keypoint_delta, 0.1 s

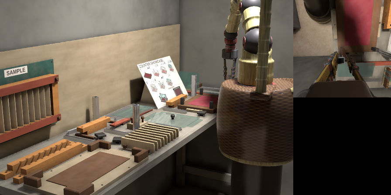R 522 539 2636, 0 100 0, -86 0 50, 30. Base. Camera 1556, 0 25 97, 100 1 0

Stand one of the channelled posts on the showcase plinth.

R499500500514501491488501507
